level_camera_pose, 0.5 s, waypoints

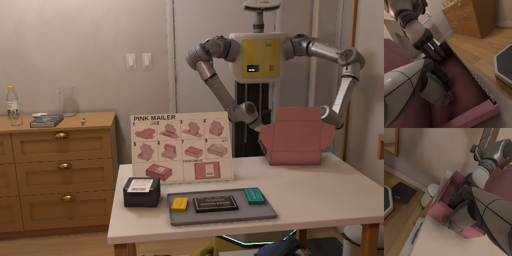R 352 596 1831, 0 100 -1, 100 0 -3, 4, tips 17 39 134, 25 60 134, 6 60 134, -11 47 59. L 498 616 1806, 0 100 1, 100 0 -2, 16, tips 17 -37 132, 25 -69 134, 6 -69 134, -11 -44 70. Base. Camera 633, -1 25 97, 100 2 0
R588649708500600499600500497004t500500500i500500500m500500500r500500500 L624654701500600501600500498016t500500500i500500500m500500500r500500500 B500500500

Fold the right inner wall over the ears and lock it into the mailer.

R588654708500600500600500497000t502518494i499496499m500495498r500500501 L625657702500600501600500497024t498508502i500499501m500498501r500500499 B500501500
